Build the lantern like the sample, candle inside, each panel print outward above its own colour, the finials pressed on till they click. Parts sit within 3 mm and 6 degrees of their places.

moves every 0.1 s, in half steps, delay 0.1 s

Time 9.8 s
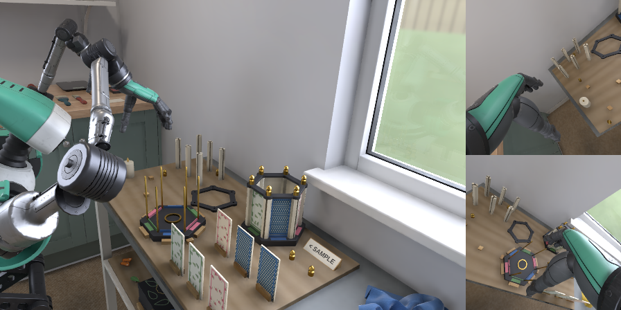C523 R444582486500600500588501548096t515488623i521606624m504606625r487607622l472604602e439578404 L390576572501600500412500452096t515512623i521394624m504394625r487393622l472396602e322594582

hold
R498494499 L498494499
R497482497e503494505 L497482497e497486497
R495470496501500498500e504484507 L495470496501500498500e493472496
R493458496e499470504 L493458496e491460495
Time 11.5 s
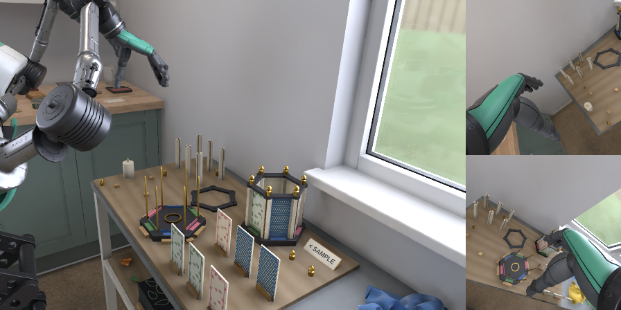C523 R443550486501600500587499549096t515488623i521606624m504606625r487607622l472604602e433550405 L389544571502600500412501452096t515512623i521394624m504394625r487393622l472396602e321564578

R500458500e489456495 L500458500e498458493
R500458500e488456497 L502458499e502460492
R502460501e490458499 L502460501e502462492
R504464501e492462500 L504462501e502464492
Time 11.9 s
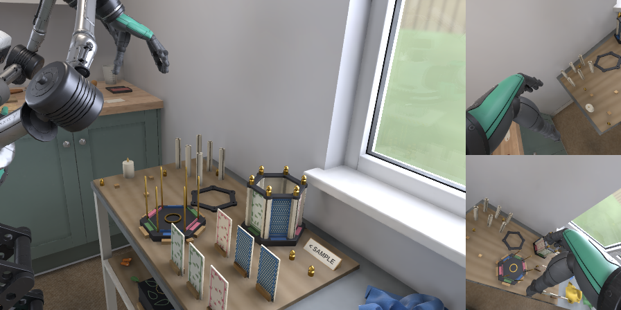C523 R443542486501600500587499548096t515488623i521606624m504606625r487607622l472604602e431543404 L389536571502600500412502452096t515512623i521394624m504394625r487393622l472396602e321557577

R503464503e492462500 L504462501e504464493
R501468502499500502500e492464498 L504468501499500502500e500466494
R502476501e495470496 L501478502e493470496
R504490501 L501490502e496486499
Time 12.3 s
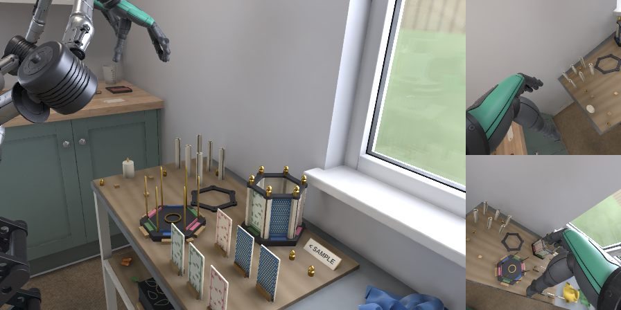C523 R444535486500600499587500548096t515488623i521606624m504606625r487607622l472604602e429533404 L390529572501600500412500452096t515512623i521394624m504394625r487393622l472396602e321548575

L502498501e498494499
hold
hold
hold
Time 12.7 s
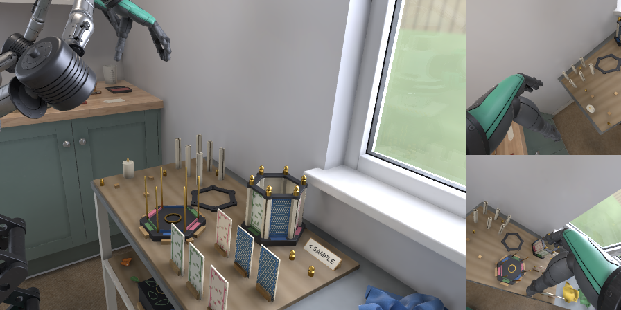C523 R445535486500600499588501548096t515488623i521606624m504606625r487607622l472604602e429533404 L390529572501600500413500452096t515512623i521394624m504394625r487393622l472396602e321548575

hold
B502497500
B507489500
B515476501
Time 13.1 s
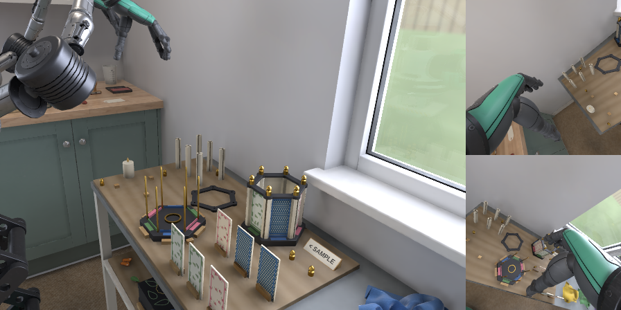C523 R444535486500600499587500548096t515488623i521606624m504606625r487607622l472604602e429533404 L390528572501600499413501452096t515512623i521394624m504394625r487393622l472396602e321548575

B522464501
B528455501
L513498491 B532450500
B533448501
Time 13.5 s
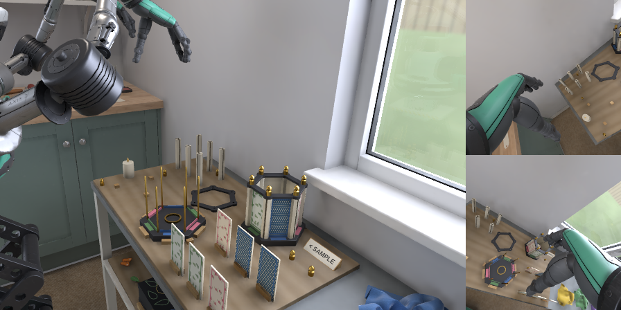C523 R461535477500600499587500549096t515488623i521606624m504606625r487607622l472604602e443533396 L407529563501600500413501451096t515512623i521394624m504394625r487393622l472396602e334548567

B532449501
B529454501
B524462501
B517473500
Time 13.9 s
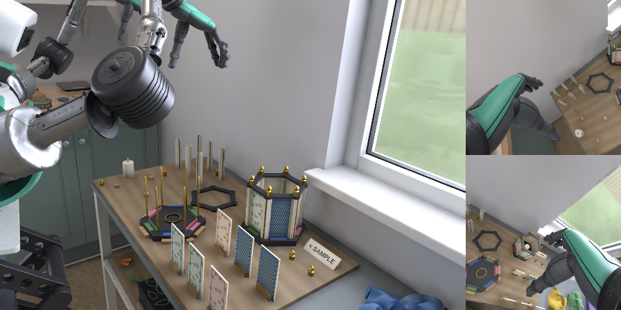C523 R483535465500600500587501549096t515488623i521606624m504606625r487607622l472604602e465533384 L429528551501600500413500451096t515512623i521394624m504394625r487393622l472396602e356548555

B509485500
hold
hold
hold
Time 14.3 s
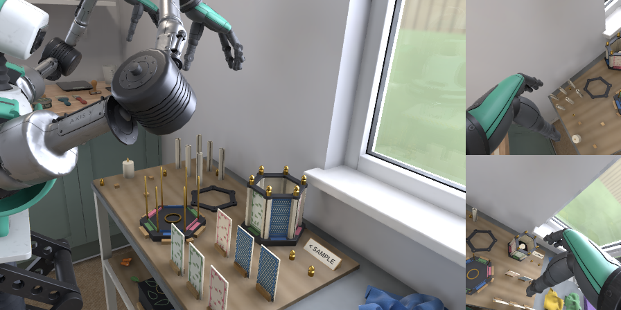C523 R488535462500600499587500549096t515488623i521606624m504606625r487607622l472604602e473533380 L434528548501600500413500451096t515512623i521394624m504394625r487393622l472396602e364548551

hold
hold
B500500500
R498500501
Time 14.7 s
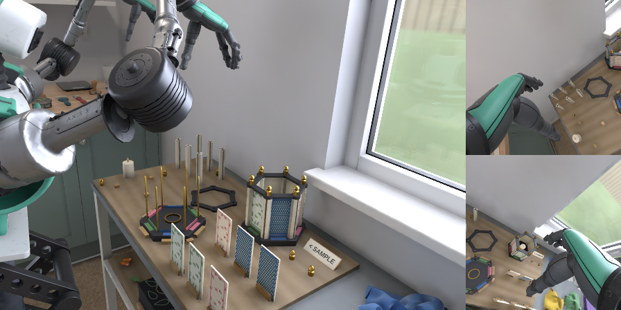C523 R489535462500600499587500549096t515488623i521606624m504606625r487607622l472604602e473533380 L434529548501600500413500451096t515512623i521394624m504394625r487393622l472396602e364548551

R490502505501500504500
R487508509502500509500
R489516509502502515500
R485522510503502520500e501502502
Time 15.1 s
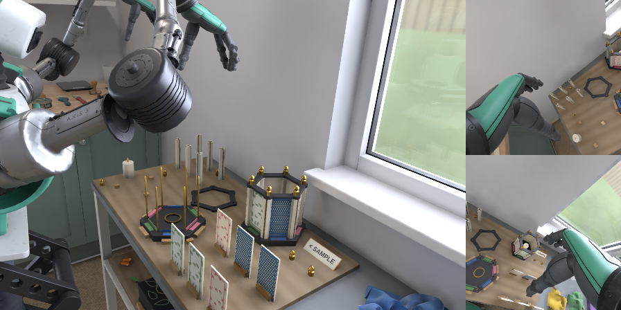C523 R486536464496600500587504549096t515488623i521606624m504606625r487607622l472604602e473533381 L433528548501600500413501451096t515512623i521394624m504394625r487393622l472396602e364548551

R478526512503502526500e502504501
R470528516506504531500e505512504
R465532519504504537500e506514508
R460532522502506542500e505512510
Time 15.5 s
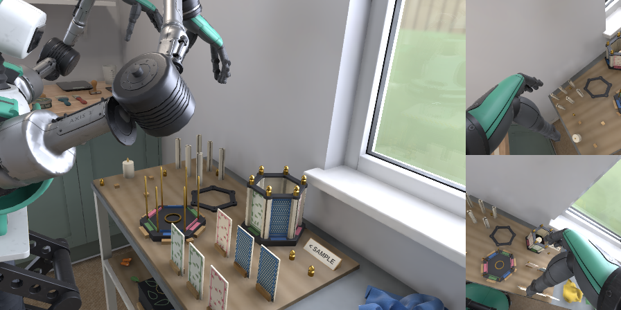C523 R480542467476597503586520547096t515488623i521606624m504606625r487607622l472604602e474535382 L433528548501600500413501451096t515512623i521394624m504394625r487393622l472396602e364548551

R454530522503508547500e506514508
R448528520502510552500e507518510
R444524519499512556500e507518512
R441518523497514562500e507520512
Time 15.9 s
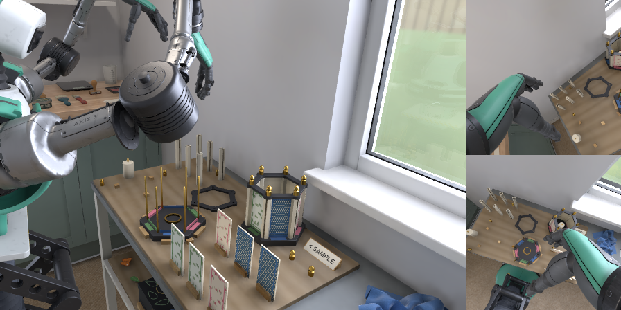C523 R467548472440579508574553541096t515488623i521606624m504606625r487607622l472604602e476538385 L433528548501600500413501451096t515512623i521394624m504394625r487393622l472396602e364548551

R438512522495516567500e508522515
R438502520492518571500e509530511
R439488518491518574500e511530512
R441474516489516580500e509530507
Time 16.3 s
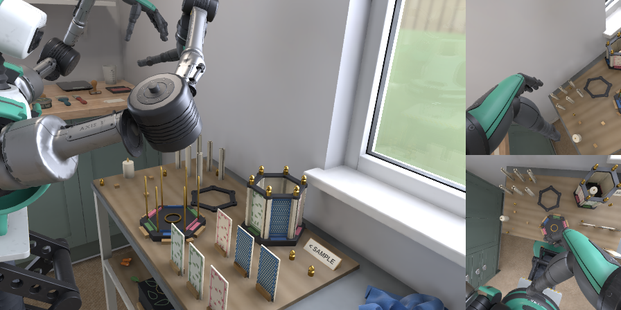C523 R455548476413547513549582531096t515488623i521606624m504606625r487607622l472604602e477542386 L433528548501600500413501451096t515512623i521394624m504394625r487393622l472396602e364548551

R448458514488516584500e508534500
R457440511489516588500e509540496
R471420506490514593500e510546495
R488400497493512598500e508546486
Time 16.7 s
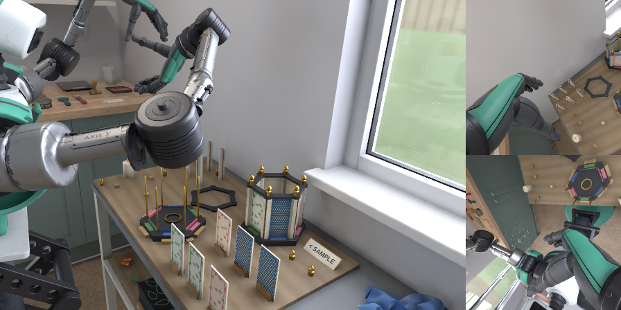C523 R444536480403489523494598521096t515488623i521606624m504606625r487607622l472604602e479550387 L433529548501600500413500451096t515512623i521394624m504394625r487393622l472396602e364548551

R512388487493510602500e507550477
R536378477493510604500e505552468
R564378466492508608500e503556461
R589388457489504609500e500558458
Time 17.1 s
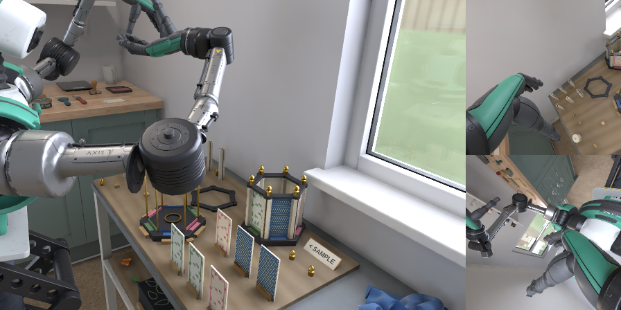C523 R449509478437430533431570518096t515488623i521606624m504606625r487607622l472604602e480559383 L433528548501600500413501451096t515512623i521394624m504394625r487393622l472396602e364548551

R610402451487500609500e495554453
R624426446483496610500
R630452446479488608500
R631480450475482607500
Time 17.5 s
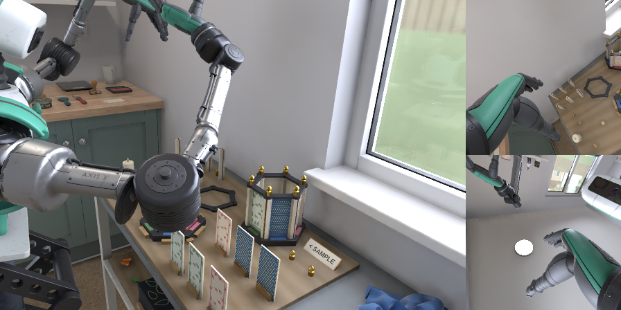C523 R475490468504410543401502513096t515488623i521606624m504606625r487607622l472604602e479570373 L433528548501600500413501451096t515512623i521394624m504394625r487393622l472396602e364548551

R629508458471478606500
R624540467468474605500
R616572473464474602500
R602596477460480595500e469538443
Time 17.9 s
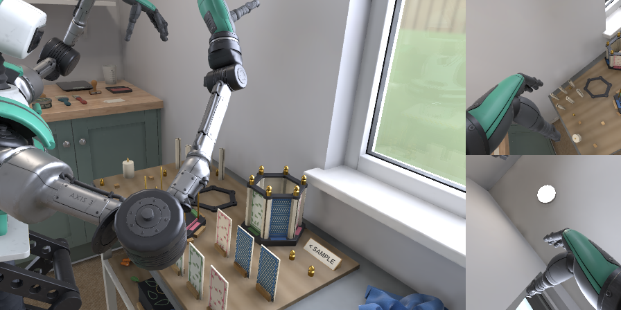C523 R503496462552446566426433505096t515488623i521606624m504606625r487607622l472604602e475579362 L433528548501600500413501451096t515512623i521394624m504394625r487393622l472396602e364548551

R588612475457488583500e466538451
R579624471454494572500e465534455
R574630461453502561500e468530460
R568634451453506553500e468528466
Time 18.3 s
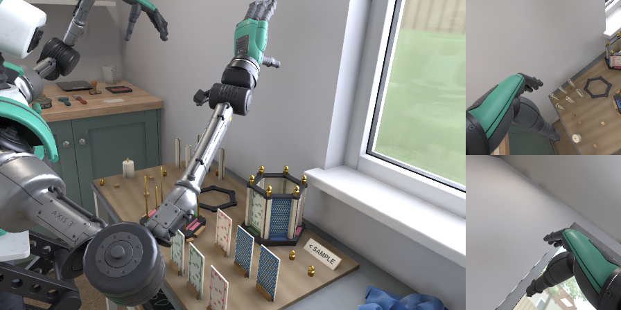C523 R522522457562505578472408528096t515488623i521606624m504606625r487607622l472604602e469586350 L433528548501600500413501451096t515512623i521394624m504394625r487393622l472396602e364548551

R568634438453512549500e470520466
R554632428453512547500e471516469
R544630419454512545500e473514471
R531622413457512542500e473508471
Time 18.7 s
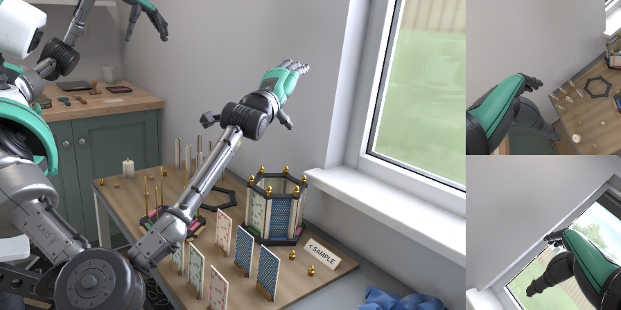C523 R534552444557551564507419558096t515488623i521606624m504606625r487607622l472604602e462591343 L433529548501600500413501451096t515512623i521394624m504394625r487393622l472396602e364548551

R518614409457510540500e475504472
R506606408459510540500e476504474
R497594410464510539500e479502479
R489582414467508536500e479498479
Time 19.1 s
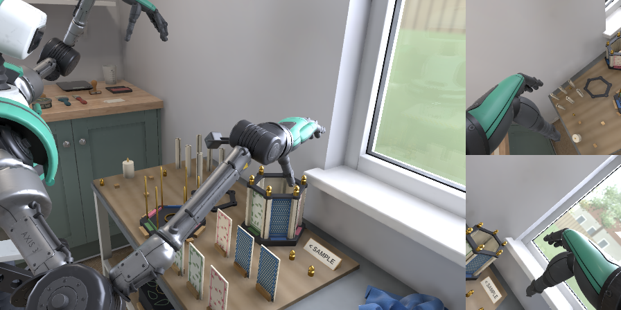C523 R537577424542581541532445577096t515488623i521606624m504606625r487607622l472604602e457593338 L433528548501600500413501451096t515512623i521394624m504394625r487393622l472396602e364548551

R483572416467508534500e483496480
R477562421470506531500e484496483
R475552426475506530500e485496485
R475542435478506527500e487494486
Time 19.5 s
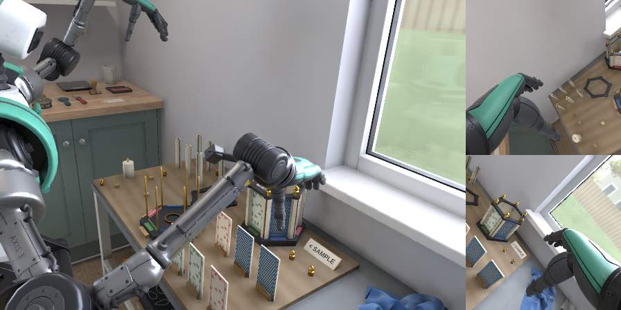C523 R532592406523595520546472584096t515488623i521606624m504606625r487607622l472604602e452593333 L433528548501600500413501451096t515512623i521394624m504394625r487393622l472396602e364548551

R475536441481504524500e489492487
R477528450482502520500e493494490
R481520457485502516500e494494492
R483516466487504515500e495496494
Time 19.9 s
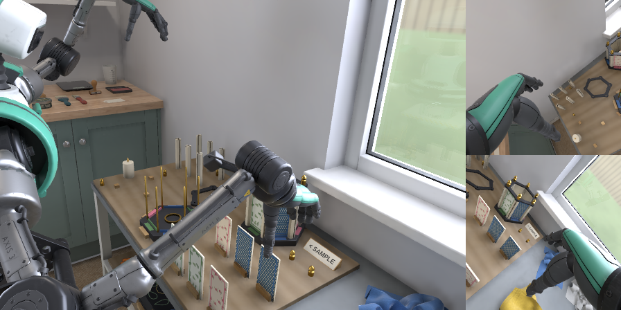C523 R527599393507600506552491585096t515488623i521606624m504606625r487607622l472604602e450592331 L433528548501600500413501451096t515512623i521394624m504394625r487393622l472396602e364548551

R486510475490502512500
R490506483494502507500
R495504490497500503500
R497502497499500502500
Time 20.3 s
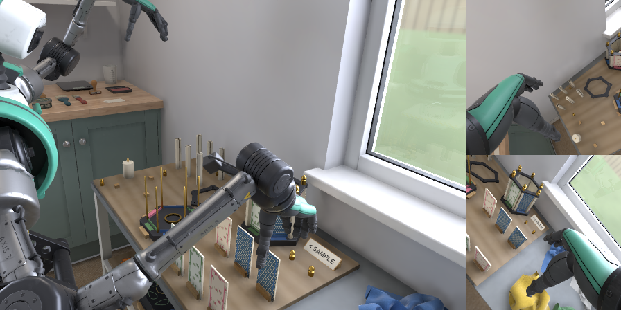C523 R524601388501600500554500584096t515488623i521606624m504606625r487607622l472604602e449592330 L433528548501600500413501451096t515512623i521394624m504394625r487393622l472396602e364548551

hold
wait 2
Li499500500m500510500r500504501
Li497500500m500534493r500524499l501512505
Li495500500m501555471r501558481l505543504
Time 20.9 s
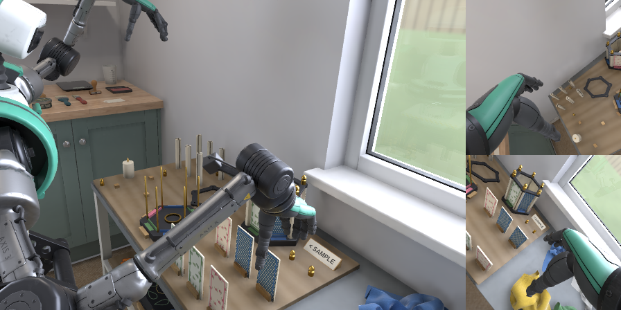C523 R524602388500600500554500584096t515488623i521606624m504606625r487607622l472604602e448592330 L433528548501600500413501451096t515512623i521394624m504399625r487395622l472396602e364548551

Li495500500m502550457r502560455l507563481
Lm502529461r502540450l506551455
Lm501509478r502513466l502524457
Lr501502488l500503475
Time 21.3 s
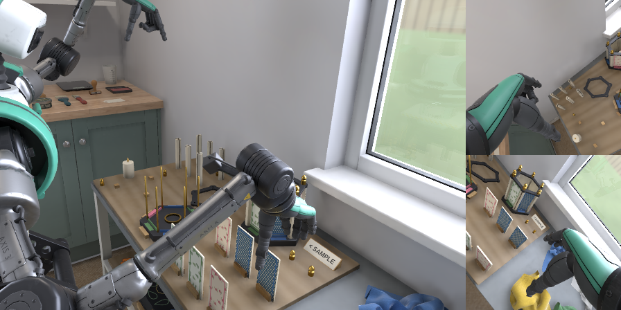C523 R524602388500600500554500584096t515488623i521606624m504606625r487607622l472604602e448592330 L433528548501600500413501451072t515512623i515395624m506456582r489460576l479462576e364548551

Lm500500494l500500494
Lr500499495l501499496
hold
Lr500500498l501500498
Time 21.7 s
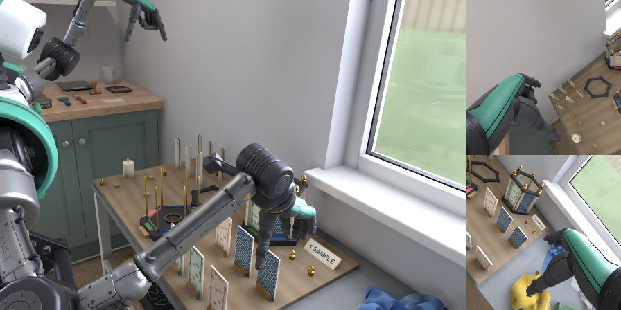C523 R524602388500600500554500584096t515488623i521606624m504606625r487607622l472604602e448592330 L433528548501600500413501451072t515512623i515395624m506456575r490460568l479461561e364548551

Lr500500499l500500499
hold
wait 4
L495510503500504500500t500495502i500511502
L493526504500508500500t500489502i500517502e471512506
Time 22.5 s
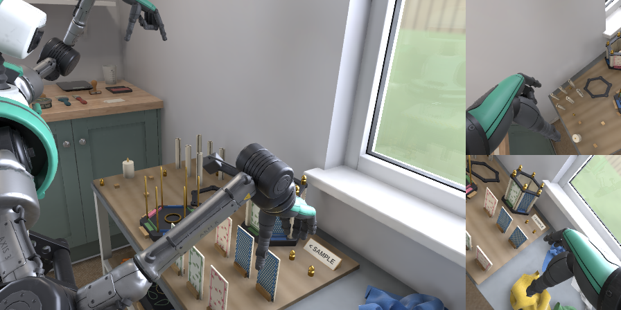C523 R524602388500600500554500584096t515488623i521606624m504606625r487607622l472604602e448592330 L433529548501600500413501451072t515512623i515395624m506456574r490460566l479461559e364548551

L487548509500514500500t500489501i500516501e447520510
L480568511500520500500t500488500i500511500
L475586514498524499500t500490500i500504500
L472596517498528499500t500489500i500505500
